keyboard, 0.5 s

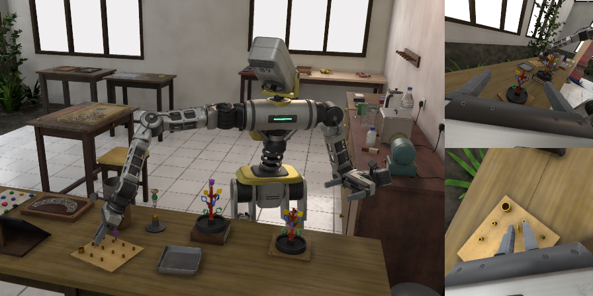R -429 808 1310, -49 85 -19, -37 0 93, 18. L 433 632 1373, -90 9 -43, -43 0 90, 110. Base. Camera 1649, 1 33 94, 100 -2 0

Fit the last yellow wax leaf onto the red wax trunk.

R> x12
